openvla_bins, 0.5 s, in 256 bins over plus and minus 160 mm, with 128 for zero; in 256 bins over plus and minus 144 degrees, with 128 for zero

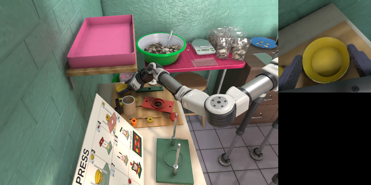R -82 -26 1016, -71 36 61, 29 -64 71, 80. Base. Camera 678, -5 -75 -65

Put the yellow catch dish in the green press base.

142 96 73 128 128 128 163 128 128 128
